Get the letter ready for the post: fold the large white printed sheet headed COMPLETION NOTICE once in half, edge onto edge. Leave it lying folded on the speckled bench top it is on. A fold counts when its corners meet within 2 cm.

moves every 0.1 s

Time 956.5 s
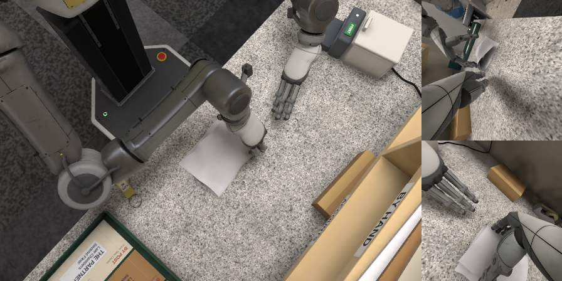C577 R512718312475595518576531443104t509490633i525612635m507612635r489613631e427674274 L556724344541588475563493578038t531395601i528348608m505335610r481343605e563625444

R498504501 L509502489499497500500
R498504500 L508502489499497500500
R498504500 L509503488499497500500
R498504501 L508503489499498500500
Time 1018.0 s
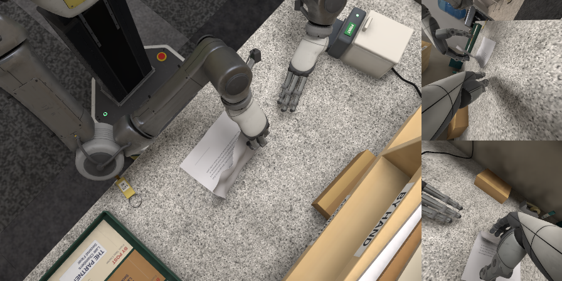C577 R514709314484597517566523428080t511503634i525599635m507599635r489600631e430687291 L560725350538589475563495578038t531395601i528348608m505335610r481343605e562625449

R499488501
R499476501499500499500e510491496
R499471501e512488494
R499474501498500499500e512485489
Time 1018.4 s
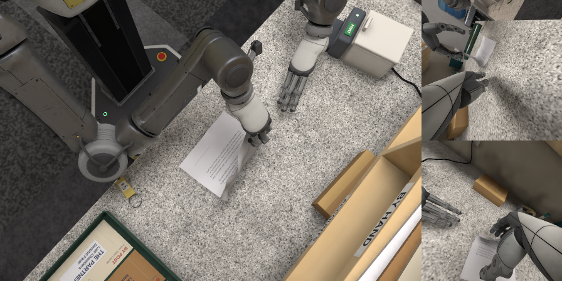C577 R515700315486598516566521428080t511503634i525599635m507599635r489600631e433684290 L560725350538589475563495578038t531395601i528348608m505335610r481343605e562624449

R500476501e512479481
R499480499499500499500t500498500i500502500m500501500r500501500e510475476
R499485499499498498500t499495500i500505500m500505500r500505500e506478479
R499489499499496498500t499492500i500508500m500508500r500508500e502482483
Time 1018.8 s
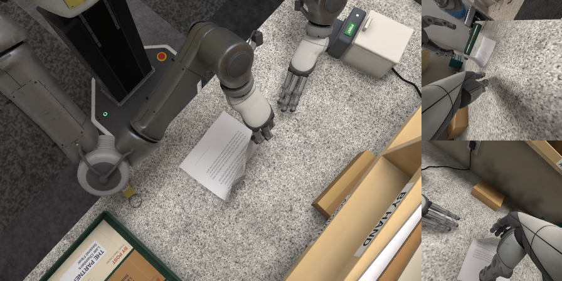C577 R515693315488598513568518429088t510499634i525603636m507603635r489603631e437675281 L560725350538589476563495578038t531395601i528348608m505335610r481343605e562625449

R497492496499490499500t498491500i500510500m500510500r500510500e496481478 L498498500
R495494491499485498500t499492499i500505500m500508500r500508500e488476470
R491495485500482498500i500504499e480474466
R489496481500481498500e474478469
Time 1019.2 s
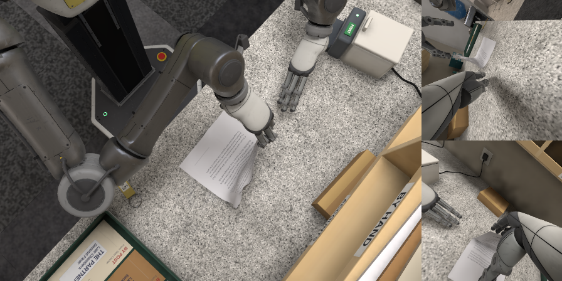C577 R513691310487599509582515445104t509490633i525611635m507612635r489613631e432666270 L560725350538589475563495578038t531395601i528348608m505335610r481343605e562624449

R488496477500481498500e470484474
R487497476499482498500e467486476
R487497475499482498500e467488480
R488497475500482498500e467494485
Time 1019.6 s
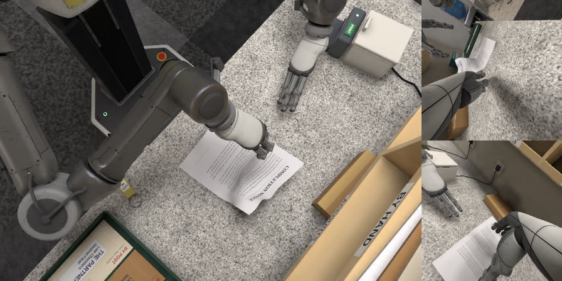C577 R509690300488599504594512469104t509490633i525613634m507612635r489613631e419660260 L560725350538589475563495578038t531395601i528348608m505335610r481343605e562624449

R491498476500482498500e470494488
R493498478499482497500
R497498483499481497500
R501500487500481498500
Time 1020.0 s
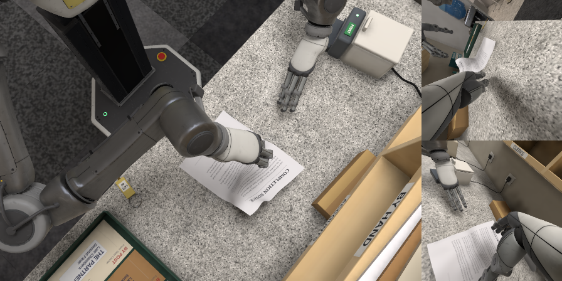C577 R507689291491600500600509496104t509490633i525613634m507612635r489613631e409656255 L560725350538589476563495578038t531395601i528348608m505335610r481343605e562624449

R506501490501482498500
R510503492501482498500
R512504492502482498500
R514506491502482498500
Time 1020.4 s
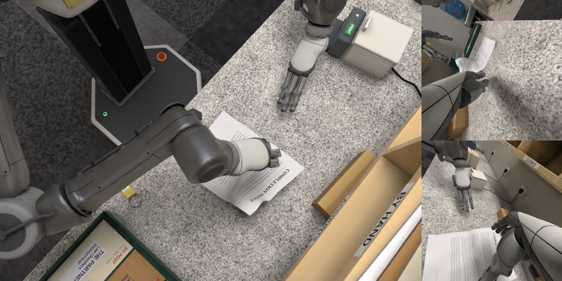C577 R512691288493600500597507523104t509490633i525613634m507612635r489613631e408651253 L560725350538589476563495578038t531395601i528348608m505335610r481343605e562624449

R515509491502482498500
R516510491502482498500
R515512491502482498500
R514513492501482497500
